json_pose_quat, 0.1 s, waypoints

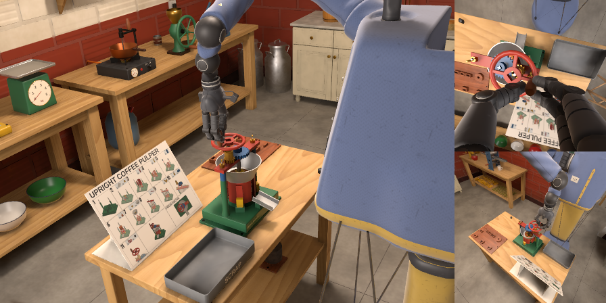R 597 -90 370, -1 -10 -99, -11 99 -10, 7, tips 0 -18 176, 15 13 177, -15 10 177. Base. Camera -177 1094 1057, 47 -75 -47, -86 -50 -6
{"arm": {"position": [0.597, -0.090, 0.370], "rotation": [0.009, 0.055, -0.997, 0.050], "gripper": 0.007, "thumb": [0.000, -0.018, 0.176], "index": [0.015, 0.013, 0.177], "middle": [-0.015, 0.010, 0.177]}, "base": [0.000, 0.000, 0.000]}

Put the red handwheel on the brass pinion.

{"arm": {"position": [0.600, -0.091, 0.358], "rotation": [0.008, 0.055, -0.997, 0.051], "gripper": 0.000, "thumb": [0.000, 0.003, 0.165], "index": [0.015, -0.002, 0.170], "middle": [-0.015, -0.003, 0.172]}, "base": [0.000, 0.000, 0.001]}
